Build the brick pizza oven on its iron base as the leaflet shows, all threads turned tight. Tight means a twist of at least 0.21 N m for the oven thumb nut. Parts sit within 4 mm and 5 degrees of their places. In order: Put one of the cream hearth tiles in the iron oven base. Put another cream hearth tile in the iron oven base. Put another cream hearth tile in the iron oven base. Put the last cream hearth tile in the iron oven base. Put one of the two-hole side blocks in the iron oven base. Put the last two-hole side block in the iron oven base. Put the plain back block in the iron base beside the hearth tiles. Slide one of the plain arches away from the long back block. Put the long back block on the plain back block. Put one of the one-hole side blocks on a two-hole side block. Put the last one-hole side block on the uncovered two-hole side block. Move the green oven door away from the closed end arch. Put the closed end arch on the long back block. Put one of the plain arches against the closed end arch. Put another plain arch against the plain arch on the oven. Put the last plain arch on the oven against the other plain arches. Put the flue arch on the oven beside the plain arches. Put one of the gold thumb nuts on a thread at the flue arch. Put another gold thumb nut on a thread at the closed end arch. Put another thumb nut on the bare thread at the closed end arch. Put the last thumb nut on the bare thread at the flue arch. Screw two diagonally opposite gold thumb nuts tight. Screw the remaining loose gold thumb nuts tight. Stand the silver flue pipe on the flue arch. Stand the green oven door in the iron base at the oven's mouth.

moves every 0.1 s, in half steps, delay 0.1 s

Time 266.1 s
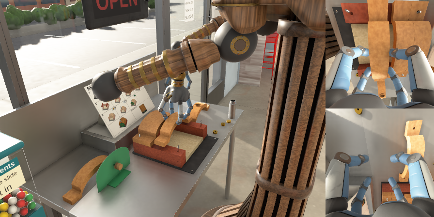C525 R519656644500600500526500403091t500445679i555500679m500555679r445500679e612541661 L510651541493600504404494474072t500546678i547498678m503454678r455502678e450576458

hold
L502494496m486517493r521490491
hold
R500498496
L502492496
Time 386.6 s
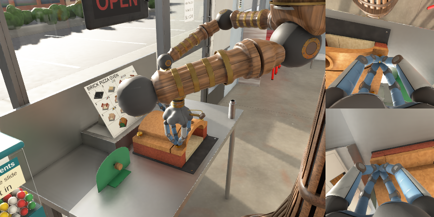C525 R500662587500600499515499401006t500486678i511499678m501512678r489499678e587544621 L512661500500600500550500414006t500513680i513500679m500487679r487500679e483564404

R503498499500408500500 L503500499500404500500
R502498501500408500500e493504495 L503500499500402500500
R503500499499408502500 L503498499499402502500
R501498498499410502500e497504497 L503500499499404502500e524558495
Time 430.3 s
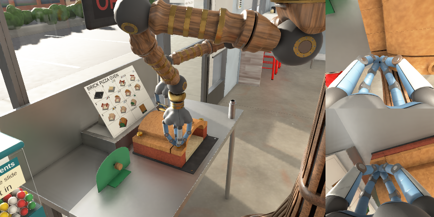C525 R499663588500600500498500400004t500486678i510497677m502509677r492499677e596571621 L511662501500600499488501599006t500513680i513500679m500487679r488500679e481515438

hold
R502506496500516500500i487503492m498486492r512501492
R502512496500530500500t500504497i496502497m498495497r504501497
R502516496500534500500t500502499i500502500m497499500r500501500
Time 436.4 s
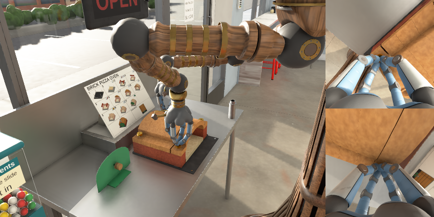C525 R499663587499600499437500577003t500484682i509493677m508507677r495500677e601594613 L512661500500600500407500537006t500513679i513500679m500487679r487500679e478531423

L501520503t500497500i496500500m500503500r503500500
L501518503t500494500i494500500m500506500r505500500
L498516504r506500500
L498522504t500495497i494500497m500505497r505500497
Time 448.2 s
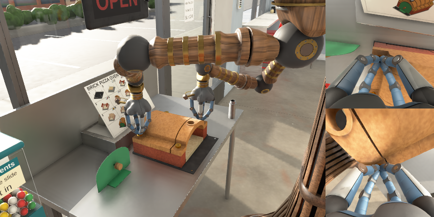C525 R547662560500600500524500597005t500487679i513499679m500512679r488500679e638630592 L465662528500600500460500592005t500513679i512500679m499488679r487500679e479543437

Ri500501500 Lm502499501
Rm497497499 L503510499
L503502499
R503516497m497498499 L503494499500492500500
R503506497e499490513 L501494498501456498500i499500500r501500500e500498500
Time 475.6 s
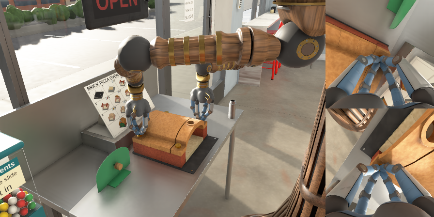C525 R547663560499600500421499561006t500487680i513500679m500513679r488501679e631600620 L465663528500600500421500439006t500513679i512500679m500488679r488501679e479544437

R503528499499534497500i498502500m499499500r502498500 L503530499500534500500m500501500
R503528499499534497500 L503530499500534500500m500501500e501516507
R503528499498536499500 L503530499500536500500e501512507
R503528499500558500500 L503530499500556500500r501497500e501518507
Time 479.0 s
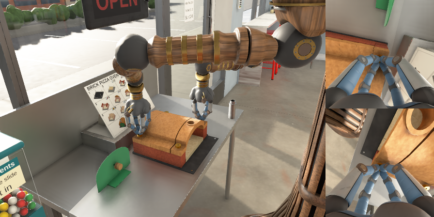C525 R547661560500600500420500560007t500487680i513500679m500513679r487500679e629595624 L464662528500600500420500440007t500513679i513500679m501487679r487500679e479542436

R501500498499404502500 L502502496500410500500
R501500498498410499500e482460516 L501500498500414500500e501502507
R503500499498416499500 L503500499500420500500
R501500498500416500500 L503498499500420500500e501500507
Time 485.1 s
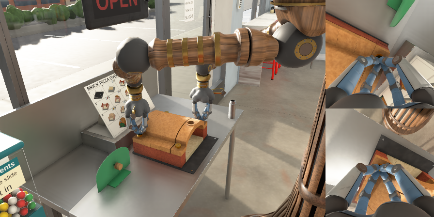C525 R546663559499600499424498435009t500486680i512500679m500514680r488500679e623578630 L464663529501600503431503427002t500510677i510498677m496489679r486502679e479545435

Rt500503499r499502501 Lr509498495
Rt500504499
Rt500504498r499502500 L503502497t500494497i490502495m503510494r512498493
R502504501t500504498 L505510493t500498500i496501498m503504498r506498497
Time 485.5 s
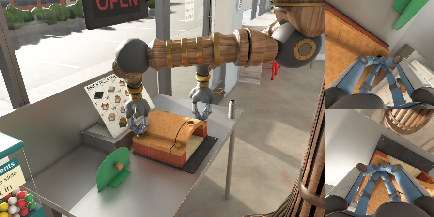C525 R546663559499600499424498435008t500486680i512499679m500514680r488500679e623578630 L464663529501600502435502424001t500511677i510499677m497490678r487502679e479545435

R502508501i495500500r505500500 L506514492t500499500i498501499m503502499r504498498e501510509
R502510501t500502499i495501500 L506520492t500497498i494501496m503507496r509498495e502508512
R502514501i494501500 L505524493t500493496i487502493m503514492r516498491e502518512
R502520501t500505497i494500496m500493496r506499496 L505526493t500491495i485502491m504516490r519498489
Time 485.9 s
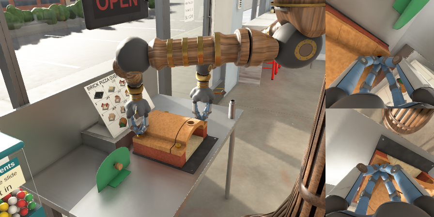C525 R547662560498600499424498435008t500487680i511500680m500514680r489501680e623578630 L464663529500600503435502424001t500510677i510498677m496490678r487502679e479544435

R502526501t500510495i487500492m500486493r513499492 L505530493
R499528502t500514492i482500487m500480488r519499487 L503534493r518498489
R499530502i481500488m499480488 L505538493
R497534501t500513493 L504542495
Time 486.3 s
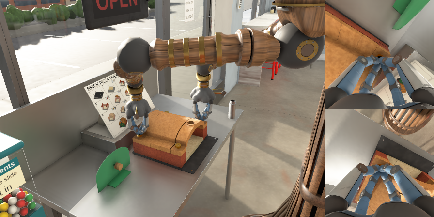C525 R547663559499600499424498435004t500488679i509500679m501512679r491501678e623579630 L464663529500600503435502424000t500510676i509498677m497491677r487502679e479545435

R497534501500516500500 L504544495496516498500
R497536501498554499500t500511494i485500491m499484491r514499491 L505544493498554499500e502524510
R497536501498586499500t500509496i487500493m499486493r513499493 L503544493500584500500e502522505
R498536499498598499500t500510495i486500492m499485492r514499492 L502544494499594502500e502524505
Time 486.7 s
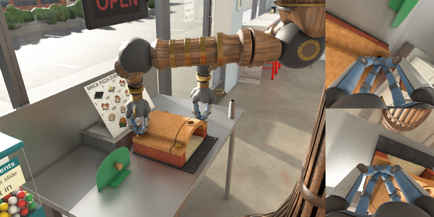C525 R547663560499600499409498458003t500489678i509500678m501512678r492501678e626585628 L465663529500600503417502444000t500509676i509498676m495491676r487503679e479545436

R498536499498602499500t500511495i484500491m499484491r515499491 L502542494497596501500e503526503
R499536497496602498500t500511494i483500490m498482490r516499490 L502542494498598499500m505514492e502526505
R500536496496600498500m496482490 L501542494500598500500e502524501
R499536497498602499500t500512493i482501489m496481489 L501542494500598500500e502524505
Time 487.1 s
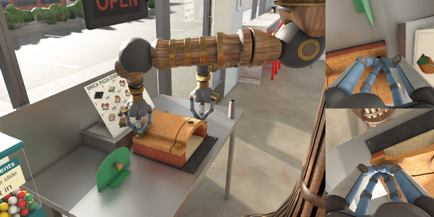C525 R547663560499600499405499531003t500490678i509499678m504512678r492502678e632601621 L465663529500600503401500513000t500508675i508496676m494492676r487505678e479546436

R499536497499602497500r517498489 L504542495497598501500e503524508
R499534497499602497500 L506542496497598503500e503522514
R501534498499602497500 L509542495495600502500e503520512
R500534500499586497500 L511542494494586504500i488504493e504520517
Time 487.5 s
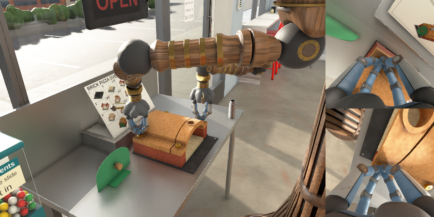C525 R546663560498600499452500588002t500490678i509499678m505512678r492502678e636616609 L463664529501600505434497575000t500511677i507496675m493494675r488507678e479546434

R502534501501546498500 L514540493492548503500m507512493
Rr516498490
R502534501501504498500
hold
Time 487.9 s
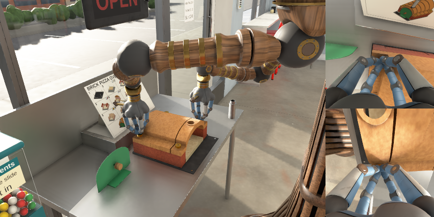C525 R546663559498600499479500598002t500490678i509499678m505511678r492502678e637619606 L463664529501600505457496590000t500512678i506497675m492494675r488509678e479547434

R499502502500500500500 L499502502500500500500r517491490
Lt500490494i490503494r516490490
Lm508512492
R505502498 Li490503493r516492489
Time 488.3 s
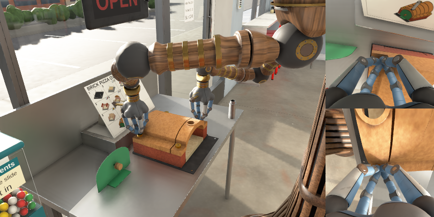C525 R546663560498600499479501598003t500489679i509499679m503512678r492502678e637619606 L462663529503600506456495590000t500511677i506497675m492492676r487507679e479547433

Lt500492494m507513492
Lt500493495i492503494m507511493r514492490
Lt500500499i501503500m507502499r504491497
Rt500501500i499501500m496499500r500498501 Lt500502500i503503502m507500501r501491498
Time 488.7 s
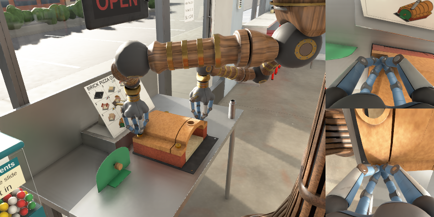C525 R546663560498600499479500598003t500489679i509499679m504512678r492502678e638619606 L462663529502600506457495590000t500511677i507497675m491492676r486507678e479546433

Rt500504500i496501500m496495500r502498501 Li503502502m507500501
Rt500505500
Rm497493499 Lr501491499
Rt500508496i491501495m497491496r509499496 Li500502500
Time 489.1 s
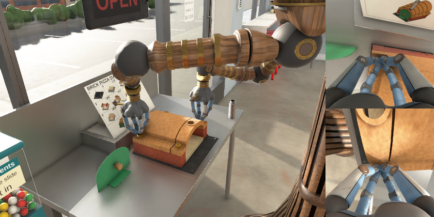C525 R546662560498600499479500598005t500488681i511499681m503512681r491501680e638619606 L462663530502600506457495590002t500513677i509498676m493491677r486505678e478546433

R503514499t500513493i483501491m497484491r516499491e499494506 L506512496497502501500
R506530501499502497500t500517490i477501487m497479487r522499488e499484517 L514530493493504501500
R506540501t500513493i484501491m497485491r516499493e500482520 L518540488490506502500
R506542501500502496500i483501491m497484491r517499493e501492509 L516542489493504501500r499491500
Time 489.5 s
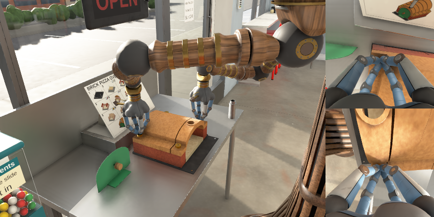C525 R546662560497600499480500598004t500488681i510499681m503512680r493501680e637615609 L463663529501600504459496591003t500514677i510500676m495492676r487508677e479546435

R506542502t500514492i481501489m497483490r517499491 Lt500499499r498489500
R504542502t500515491i480501488m496481489r518498490 Lr498488501
Rt500514492i481501489m496482490r516499491 Lt500499499
Rt500510495i487501493m496488494r510498495 Li499499501r498487501
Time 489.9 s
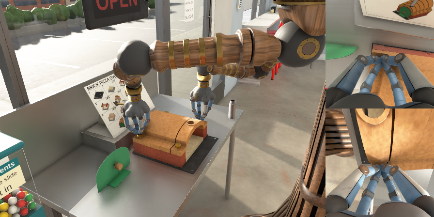C525 R546662560497600499481500598004t500488681i511499681m504512680r495501681e637614610 L463663529501600505458496591003t500515677i510501676m495492676r487509676e479547435

L514534493
L514522493
Rt500511494i486501492m496487493r509499493 L516510494
Rt500512494i484501492m496486493r510499492 L516498494m504499500e500490511
Rt500513493i483501491m496485492r514499493 L511492494496478500500e499486506
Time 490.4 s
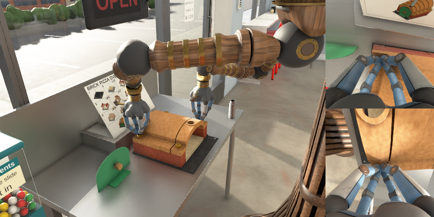C525 R546662560498600499481500598004t500488681i511499681m504511680r494501680e637614610 L463663529501600504459497591004t500515677i509501676m496492676r486505677e479546435

Rt500514492i482502491m496484491r516499493 L505494498498442499500e499496506
Rt500515492i481502490m496483491r517499492 L502496501498420499500t500495497i491499495m501509495r508498495
Rt500516491i480501488m496481489r517499490 L499498502498414499500t500505501i502499501m501498501r494499502e501500509
Ri478501487m496480488r518499489 L499500502499414497500t500503501r496499502e501496509
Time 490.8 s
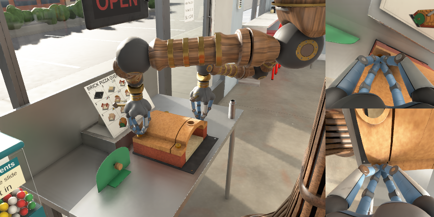C525 R546662560497600500481500598004t500488681i511499681m504512680r495501681e637615610 L465662528501600502428499570005t500514676i510500677m498489677r484497678e479545435

Rt500517490i477501486m496479487r520499488 L499500502499414497500t500504501r495499502
Rt500518490i476501486m496478487r521499488 L501502503499412497500t500501501e501500503
L501502503498412499500t500500501r499501501
L501500503498414499500e501498509
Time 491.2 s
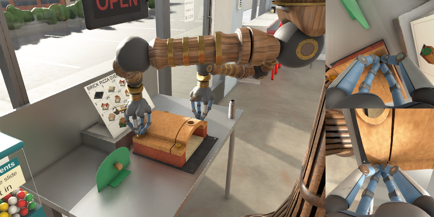C525 R546662560498600499481500598004t500488681i510499681m504512680r495501681e637614610 L465662528501600502400501510012t500518677i513499679m499487679r482496678e479544435

L503502503499414497500t500498500r501502500
L501506503498436499500t500497500r503502500
L500516500500472500500i499500500m501501500r504502500
L502518501t500497500i496500500m501504500r504501500
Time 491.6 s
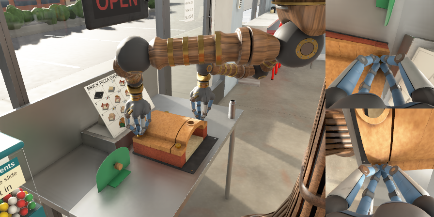C525 R546662560498600499481500598004t500488681i510499681m504512680r495501681e637614610 L465663528501600502412502452010t500516678i513499678m499487679r482498679e479544436

L499522502t500497501r505501500
L499526502t500497500m502504500r500500499
L497532501t500495500i495499500m502505500r500500499
L497536501t500499499e502512512
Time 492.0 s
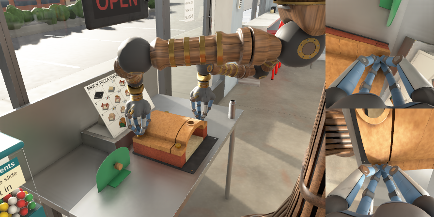C525 R547662560497600500481500598004t500488681i511499681m505512681r495501681e637614610 L465663528501600502414502449006t500514680i511501679m499489679r483499680e479545436

L497540501t500497498i498499499m501503498r504500498e502516512
L496546500t500492495i491499494m502509494r511500494
L496548500t500487492i485498490m502515490r518500490
L496550500t500487493
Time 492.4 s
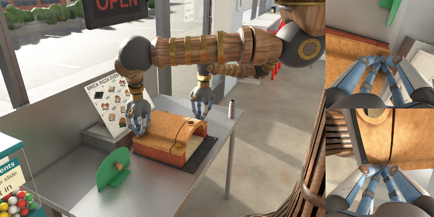C525 R547662560497600500481500598004t500488681i511499681m505512681r495502681e637614610 L465663528501600502414502449003t500514679i510501678m499492678r483499679e479544437

L497552501t500487493i484499491m502515491r519501489
L497554501500526500500t500486493i483499491m502516491r520501489
L499554502500564500500e503532508
L499554502502588501500e503530503
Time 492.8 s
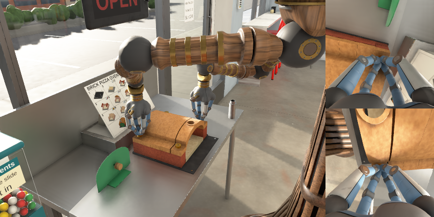C525 R547662560497600500481500598004t500489681i511499681m505512681r495502681e637614610 L465663528500600501408501461000t500513679i510499677m497493677r483499679e479545437

L499554502502596501500e503530503
L501554503500596500500e503532508
L505554504500596500500e503532508
L507554503500598500500m504512492r521498488e503532508
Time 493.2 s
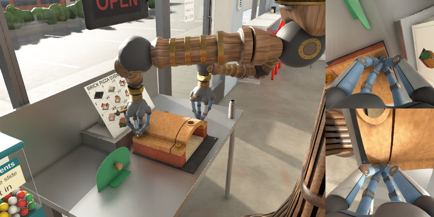C525 R547662560497600500481500598004t500488681i511499681m505512681r495502681e637615610 L464663528500600503404499528000t500511678i510492677m496496676r483503680e479545436

L508554501497598501500e504530511
L508552501497586503500e504528517
L509552499495550502500
L509552499495520502500
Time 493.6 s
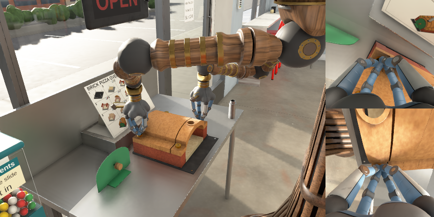C525 R547662560497600500481500598004t500488681i511499681m505512681r495502681e637614610 L464663528501600505438497579000t500510678i506489675m493497675r486509679e479546435

hold
hold
R504542502498544495500
R504542502498590495500e522568433
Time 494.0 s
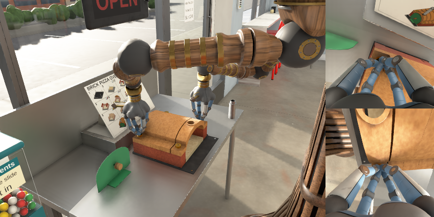C525 R547662560497600500481500598004t500488681i511499681m505512681r495502681e637614610 L463663528502600505441497580000t500510678i506489675m492497675r486509679e479546434

R502542501498606495500e521574420
R502542501498598495500t500516490i479503487m493480488r516497487e518568418
R502542501498562495500t500517490i478503487m493480488r516497487e513544445
Ri477503486m493479487r517497486
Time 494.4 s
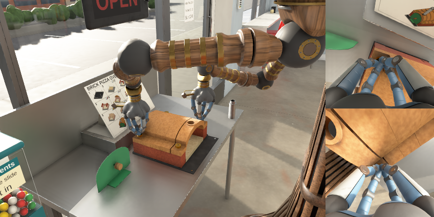C525 R547662560497600500553502585003t500488681i510496680m507511680r495502680e640629594 L463663528502600506441497580000t500510678i506489675m492497675r486509679e479546434

Rt500518490
Ri478504487r519499488
R506538501496502494500m496480488r518499488 L512550498t500490494i487508493m507511493r517493490
R504526500t500514491i484504490m496485491r513499491e504494511 L512540498t500493496i491508496m507506496r514493492
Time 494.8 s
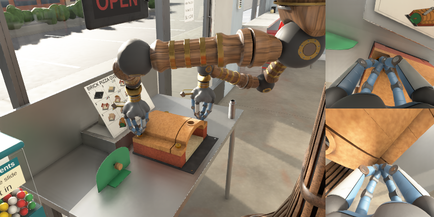C525 R546663560497600501557501582003t500488681i509496680m506510679r494501679e639629593 L463663528502600505441497580000t500510678i506489675m492497675r486509679e479546434

R504514500t500506495i494504495m496495496r502499496e495476533 L512530498t500498499i499508500m507498501r507493497
R506500502t500501498i502503499m496501500r495498500e491466542 L512520498t500502501i506507503m507492504r502492500
R506488502t500500498i502503499m496502500r494498500e490464539 L512510498i506508504m507492504
R504486500t500501499m496501500e493474525 L512500498m507492504r502491500
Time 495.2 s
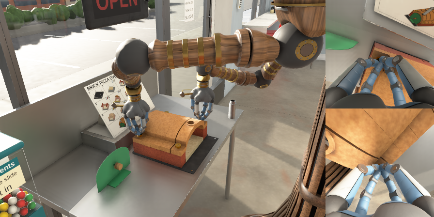C525 R547662560499600499557501582007t500486680i513498679m503513680r490501678e638623602 L463663528502600504441498581000t500512679i508490676m493493676r486509679e478545434

Rm497499499 L513492499i505508503m504494503r502490499
L512492498i504509502r502490499
Li500504500m503499500r502496499
Ri499501500 Lr502500499
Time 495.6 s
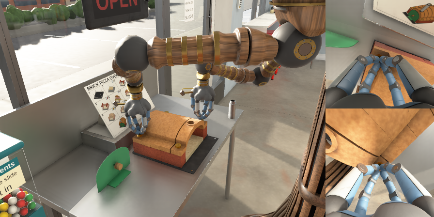C525 R547660560499600499557501582007t500487680i513499679m501513679r487500678e637622603 L465661528501600503442498582006t500512679i513499679m498487679r486500680e478543434

Lr501500499
L501502498
hold
L502502496
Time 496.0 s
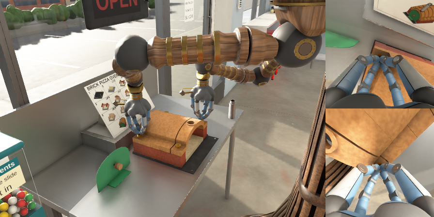C525 R547661560499600499557501582007t500487680i513500679m501513679r487500679e637622603 L465662528501600502442499582006t500512679i513499679m499487679r486500679e478543435

R501504498 L502504496
hold
hold
hold
R503502499
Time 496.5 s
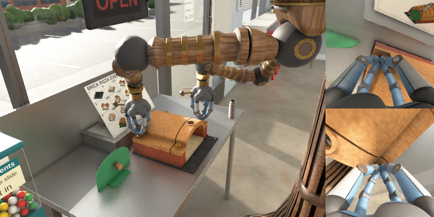C525 R547661560499600499557501582007t500487680i513500679m501513679r487500679e637622602 L465662528501600502442499582006t500512679i513500679m499487679r486500679e478543434

R503502499502492501500
R503502499502456501500
R503502499500416500500e487446555
R501500498499398502500
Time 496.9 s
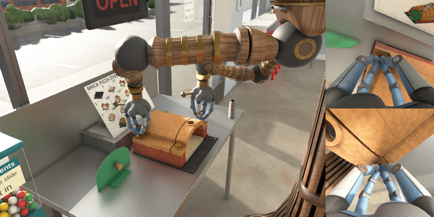C525 R547661560499600500527501596007t500487680i513500679m501513679r487500679e636616609 L465662528501600502443499582006t500512679i513500679m499487679r486500679e478543434

R500500500499396502500e481428559
R503500499500396500500
R503500499500396500500e478430547
R503500499499396502500
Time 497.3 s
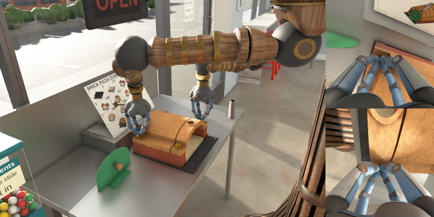C525 R547661560499600500458500591007t500487680i513500679m501513679r487500679e633604618 L465662528501600502443499582006t500512679i513500679m499487679r486500679e478543434

R503498499499396502500e475430537
R501498498500396500500
R501500498500404500500
R501510498500442500500
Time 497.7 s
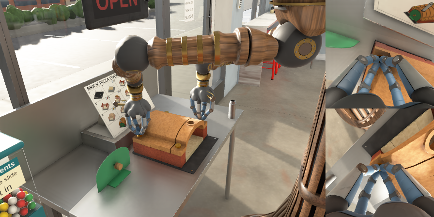C525 R547661560499600500406499533007t500487680i513500679m500513679r487500679e628588627 L465662528501600502443499582006t500512679i513500679m499487679r486500679e478543434

R502518501500480500500t500504499i496500499m500496499r502500500
R503518499t500506499i494500499m500494499r504500500
R504518500t500507499r505500500
R504524500t500502498i494501499m500494499r506500499
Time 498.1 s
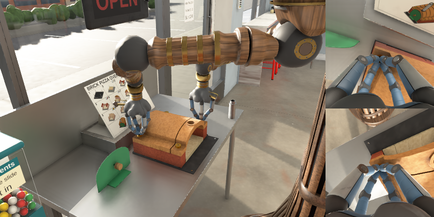C525 R547662560499600499401499516004t500488681i512499680m500512680r488500680e626585628 L465662528501600502442498582006t500512679i513500679m499487679r486500679e478543434

R503528499t500505497i496501498m500496498r503500498e497508497
R503534499t500509495i490501494m500490494r509500494
R504538500t500515493i483501490m500484490r516500490
R506540502t500518490i480501488m501480488r520501488
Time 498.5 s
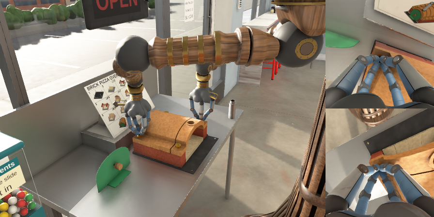C525 R546663560498600499401499516003t500488681i511499679m500510679r488500679e626584628 L465662528501600502443498582006t500512679i513500679m499487679r486500679e478543435

R504542502499508497500
R504544502499546497500
R504542502499586497500
R504542500499604497500e531584459
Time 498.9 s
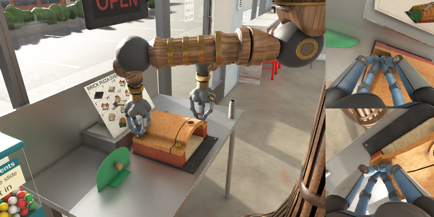C525 R547663560499600499411499547003t500487681i510497679m504510679r492500677e629591625 L465662528501600502443498582006t500512679i513499679m499487679r486500679e479544435

R503542497499610497500e529586452
R502542496499614497500e530590445
R503542499499614497500r514499491e529590438
R504542500500612496500e528588434
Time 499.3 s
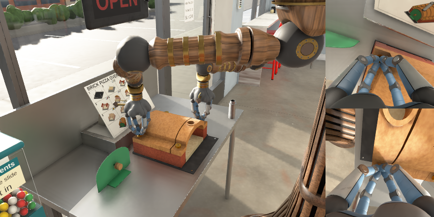C525 R546663559498600498474501596001t500488680i510496678m508509678r493501677e635607616 L465662527501600502442498582006t500512679i513500679m499487679r486500679e479544435

R504542502500612496500e525586426
R506540502500612496500e523584421
R506540502500608496500e519576419
R505540504500572496500i482506490e514550443
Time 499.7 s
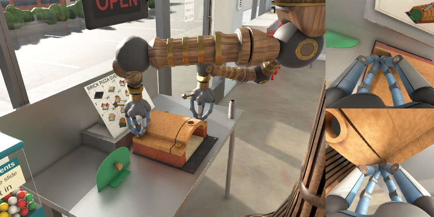C525 R546663559497600499552503585000t500487681i510494677m507507677r494501677e639624601 L465662527501600502442498582006t500512679i513500679m499487679r486500679e478544435

R505540504501530494500
hold
Rm493484491
R505538504i482504490m496484490
